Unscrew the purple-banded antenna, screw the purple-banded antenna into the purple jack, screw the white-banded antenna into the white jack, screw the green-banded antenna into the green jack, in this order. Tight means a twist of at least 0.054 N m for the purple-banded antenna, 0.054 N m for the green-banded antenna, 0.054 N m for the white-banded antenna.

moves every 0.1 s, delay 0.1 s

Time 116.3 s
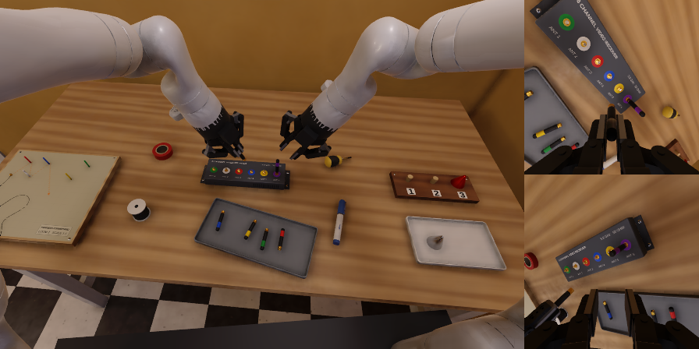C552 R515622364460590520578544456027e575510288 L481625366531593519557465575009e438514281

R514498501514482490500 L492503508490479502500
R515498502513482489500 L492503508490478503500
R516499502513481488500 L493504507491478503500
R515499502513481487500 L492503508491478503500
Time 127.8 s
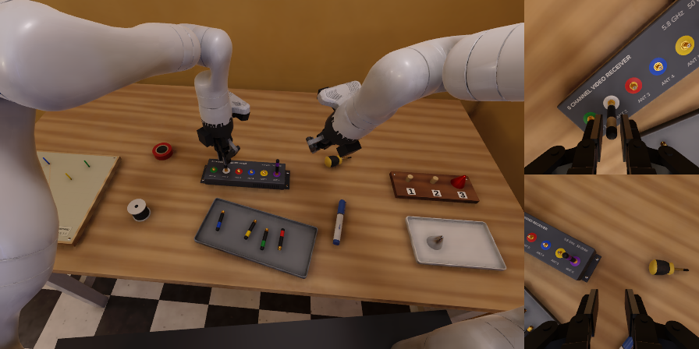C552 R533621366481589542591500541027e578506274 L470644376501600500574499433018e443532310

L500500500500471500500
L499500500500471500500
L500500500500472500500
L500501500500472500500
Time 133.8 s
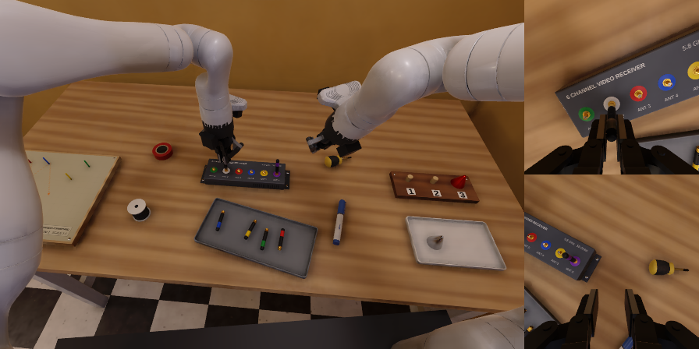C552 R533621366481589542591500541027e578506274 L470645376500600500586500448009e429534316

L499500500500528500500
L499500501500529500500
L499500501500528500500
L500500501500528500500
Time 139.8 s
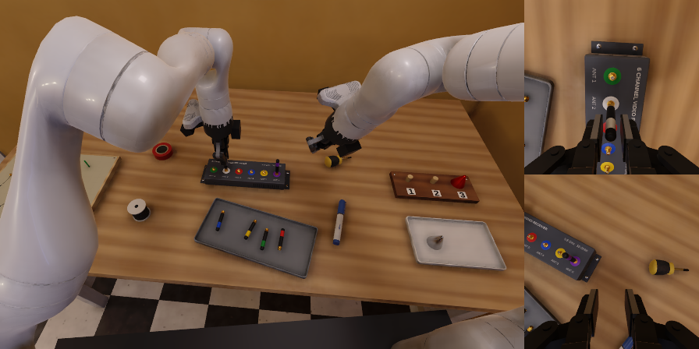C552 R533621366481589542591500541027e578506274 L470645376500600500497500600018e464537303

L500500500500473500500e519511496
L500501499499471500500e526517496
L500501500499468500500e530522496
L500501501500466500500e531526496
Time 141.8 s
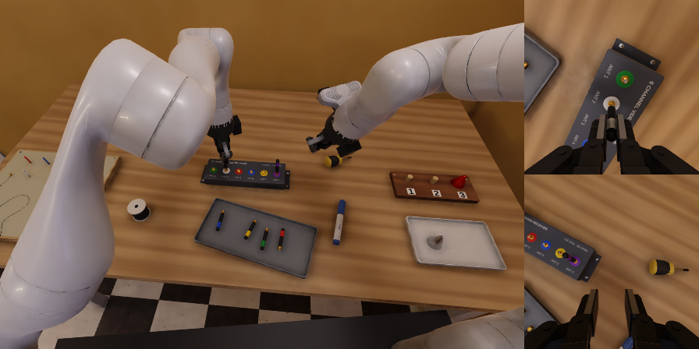C552 R533621366481589542591500541027e578506274 L470645376500600500470500595009e471541301

L499500500500538500500e463484510
L499500500500537499500e463487511
L499500500500537499500e463491512
L499500500500534499500e466494512
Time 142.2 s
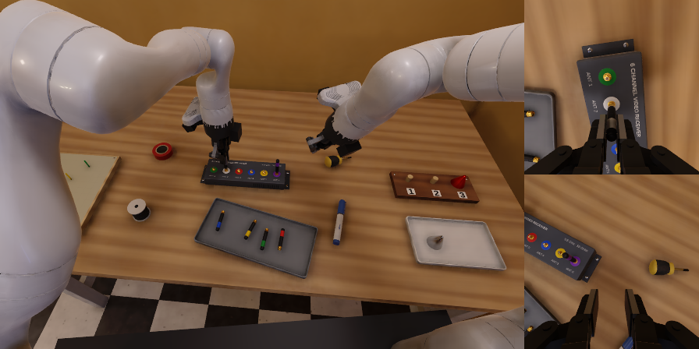C552 R533621366481589542591500541027e578506274 L470645376499600500529500596009e455534305

L499500500500531499500e470497512
L499500500500529499500e472499512
L499500501500528500500e478500510
L499500501499528500500
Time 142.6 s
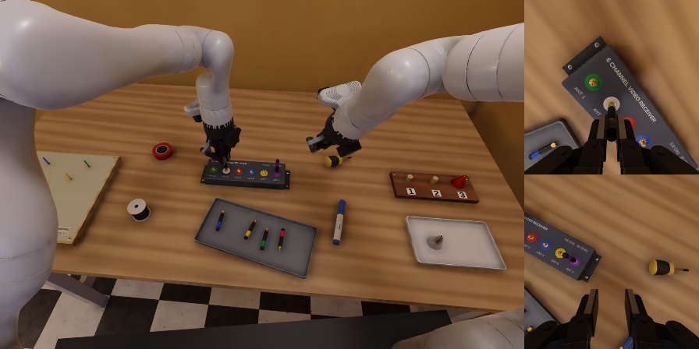C552 R533621366481589542591500541027e578506274 L470645376500600501570500571009e442532310

L499500501499528499500
L499500500500528499500
L499500500500528500500
L499500501500528500500
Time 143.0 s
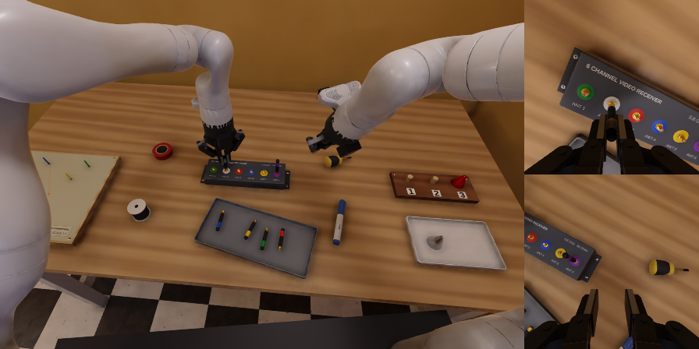C552 R533621366481589542591500541027e578506274 L470645376500600500594500533009e437532313

L499500501500528500500
L499500501500528500500
L499500501500528500500
L499500501500528500500
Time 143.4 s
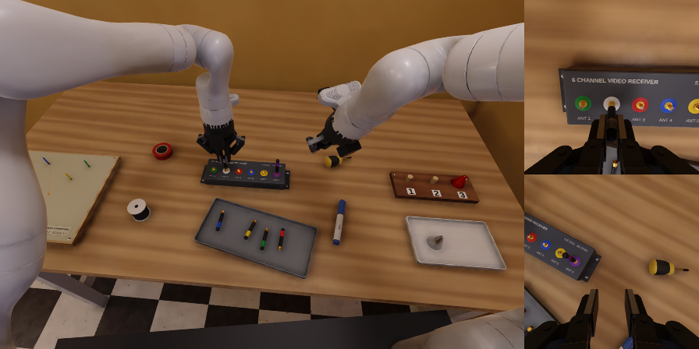C552 R533621366481589542591500541027e578506274 L470645376500600500599500489009e433533314

L499500501500528500500
L499500501500528500500
L499500501500528500500
L499500501500528500500
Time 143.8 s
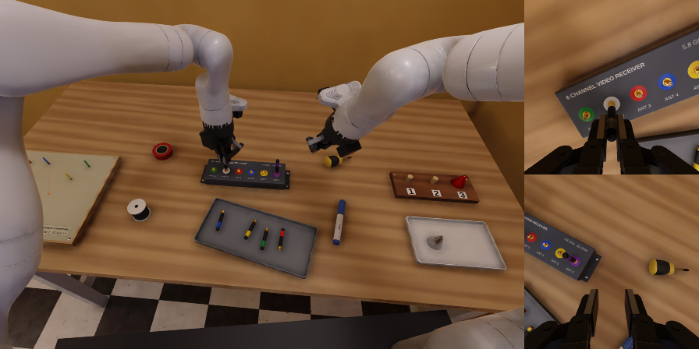C552 R533621366481589542591500541027e578506274 L470645376500600500582500442009e429534317

L499500501500528500500
L499500501500528500500
L499500501500528500500
L499500501500528500500
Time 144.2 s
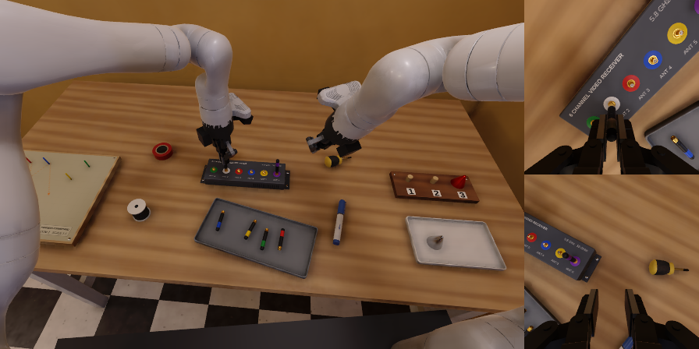C552 R533621366481589542591500541027e578506274 L470645376500600500553500415009e426535318

L499500501500528500500
L499500501500528500500
L500500501500528500500
L500500501500528500500
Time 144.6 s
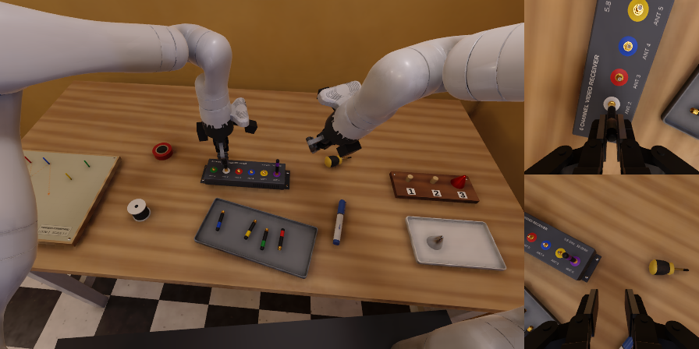C552 R533621366481589542591500541027e578506274 L470645376500600500512500401009e422536320

L499500500500529500500e490507507
L499500500500532500500e482513513
L500500500500535500500e476520518
L500500500500537500500e474525521
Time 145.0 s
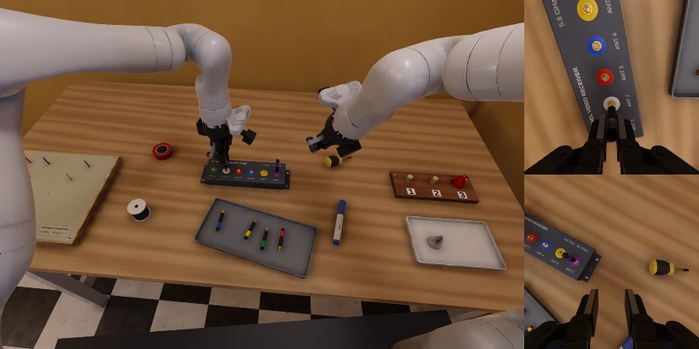C552 R533621366481589542591500541027e578506274 L470645376500600500463500407009e417540324

L500500500499536500500e476528521
L500500500499534500500e478530520
L499500500499531500510e481530518
L499500500499519499509e489519511
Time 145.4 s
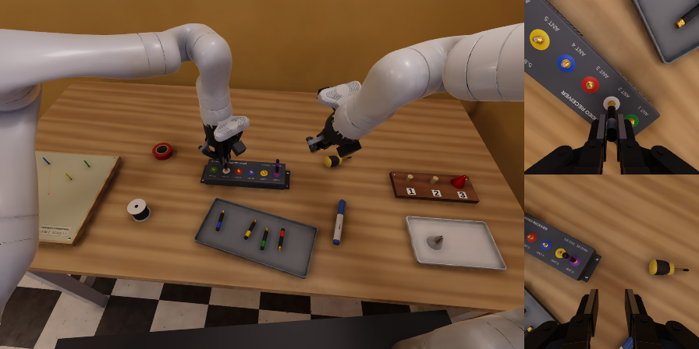C552 R533621366481589542591500541027e578506274 L470645376500600501420500440009e406551332

Le496507504
L500500500
L502502499499497500500
L501501499500485500500e509486492
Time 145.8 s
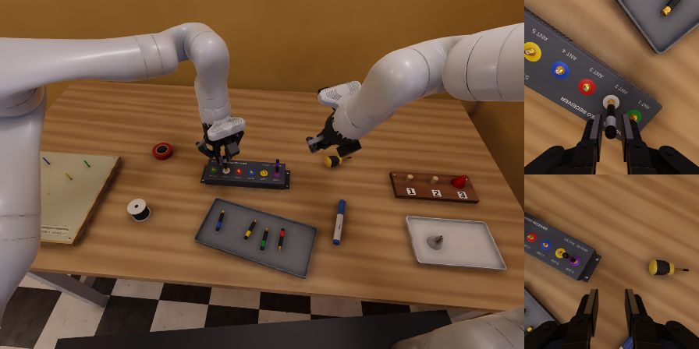C552 R533621366481589542591500541027e578506274 L470645376500600500414500449018e403556335

L500500499500472500500e516473484
L501499499500466500500e520470481
L500500500500464500500e524472480
L499499500500463500500e526474479
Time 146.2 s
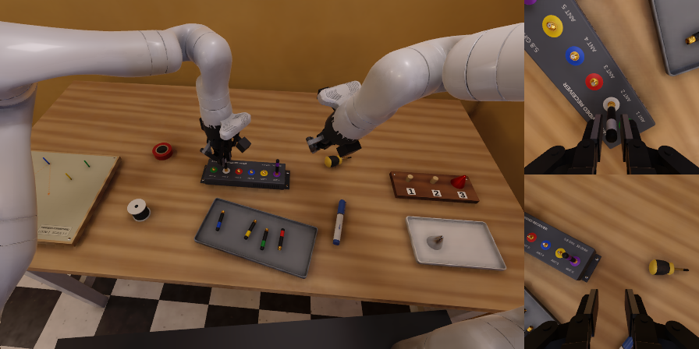C552 R533621366481589542591500541027e578506274 L470645376500600500450499414018e412544328

L500498500500463500500e528477479
L501499500500462500500e530480480
L500499501501462500500e530483480
L499500501501463500500e531486481
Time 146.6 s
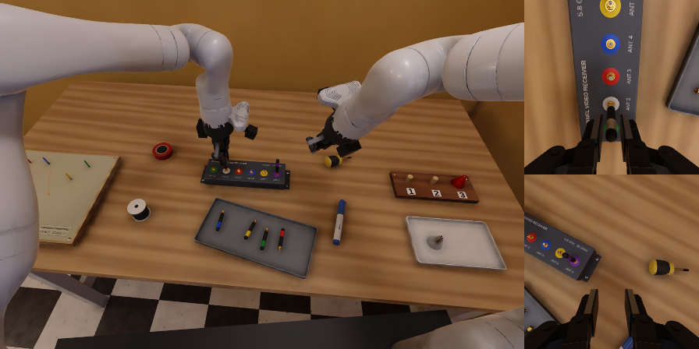C552 R533621366481589542591500541027e578506274 L470645376500600499499499400018e422537321

L500500500500463500500e532490482
L500500500500462500500e533493483
L499499500501464500500e532495484
L499500500500469500500e528498487
